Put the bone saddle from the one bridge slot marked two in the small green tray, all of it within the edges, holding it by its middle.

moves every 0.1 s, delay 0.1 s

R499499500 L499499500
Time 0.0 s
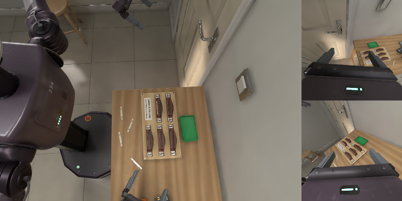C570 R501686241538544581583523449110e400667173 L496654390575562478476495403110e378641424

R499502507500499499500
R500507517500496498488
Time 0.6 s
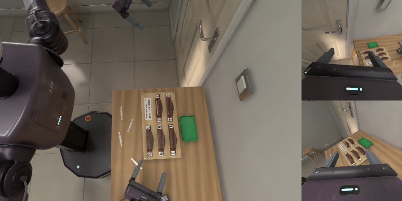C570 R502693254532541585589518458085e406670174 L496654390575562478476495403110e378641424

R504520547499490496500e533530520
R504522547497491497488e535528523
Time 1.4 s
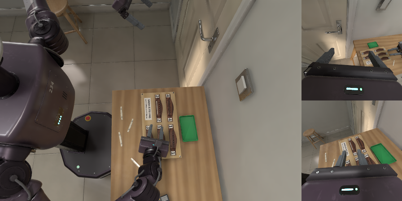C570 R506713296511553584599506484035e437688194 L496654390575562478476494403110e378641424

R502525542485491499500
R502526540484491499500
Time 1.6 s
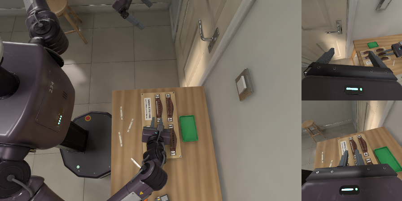C570 R507719306505562579600503491022e446688202 L496654390575562478476494403110e378641424

R501524536485492498500
R501522529487493498500
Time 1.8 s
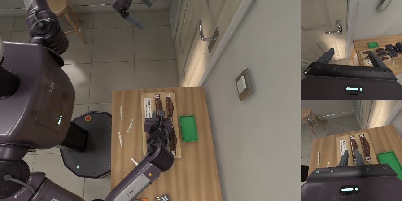C570 R507723313501569573600502497022e455686211 L496654390575562478476494403110e378641424

R500519521490495498500
R499515513493496499500
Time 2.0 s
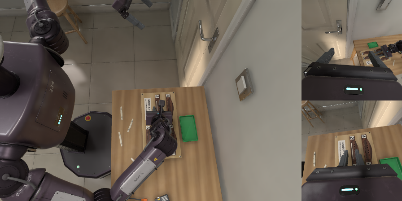C570 R508730321498577564600500503022e461684220 L496654390575562478476494403110e378641424

R498509506495498500500
hold
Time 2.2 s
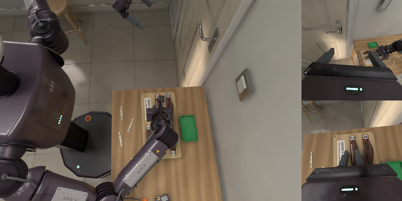C570 R508733324496580560600500506022e463683225 L496654390575562478476494403110e378641424

R499499500500500499500
hold
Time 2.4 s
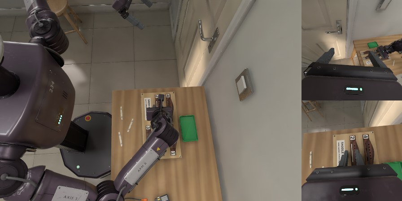C570 R508733324496581559600500506022e464682226 L496654390575562478476494403110e378641424

R499499499
hold
hold
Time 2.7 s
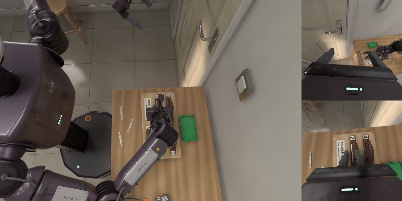C570 R508733324497581559600500506022e464682226 L496654390575562478476494403110e378641424

R498498498
hold
hold
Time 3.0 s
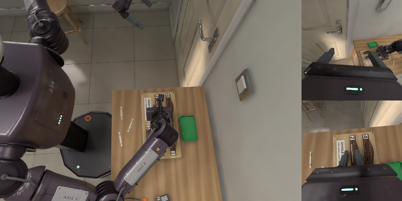C570 R508733324497581559600500506022e464682226 L496654390575562478476494403110e378641424

R499500500500500500488
R499506503
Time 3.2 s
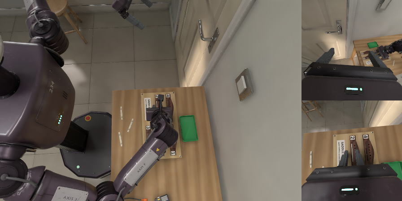C570 R508733324497581559600500506022e464682226 L496654390575562478476494403110e378641424

R499511506
R499512506e498507509
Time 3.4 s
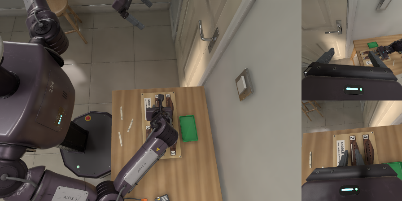C570 R508734325497581559600500506021e464683226 L496654390575562478476494403110e378641424

R499511504
R499509502
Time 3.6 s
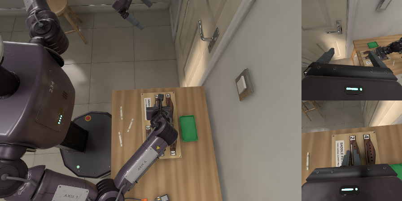C570 R508737326496581559600500506009e464684228 L496654390575562478476494403110e378641424

R499505500
R499502500
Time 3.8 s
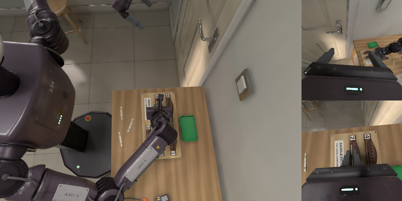C570 R508739327497581559600500506009e463685229 L496654390575562478476494403110e378641424

hold
hold
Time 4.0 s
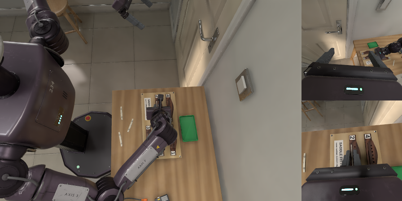C570 R508740327497581559600500506009e463685229 L496654390575562478476494403110e378641424

R499499499501500500490
hold
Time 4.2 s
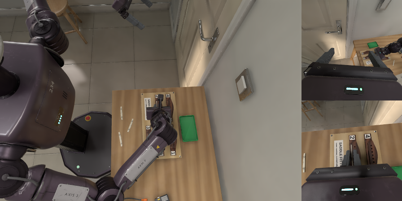C570 R508740327497581559600500506009e463685229 L496654390575562478476494403110e378641424

hold
hold
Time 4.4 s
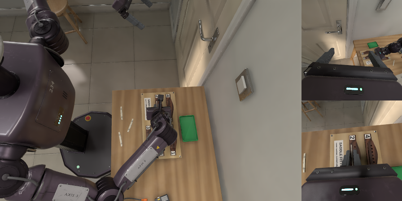C570 R508740327496580560600500506004e463685229 L496654390575562478476494403110e378641424

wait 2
R499498499
R499496499
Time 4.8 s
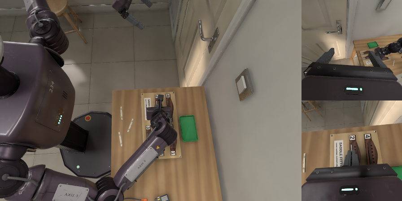C570 R508740327496580560600500506002e463685229 L496654390575562478476494403110e378641424

R499492499
R499488499
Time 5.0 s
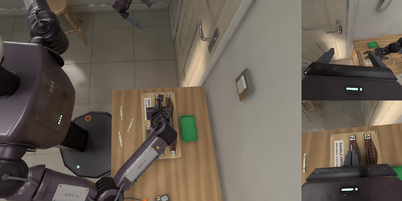C570 R508739327496580560600500506002e463685229 L496654390575562478476494403110e378641424

R499486499
R498485499
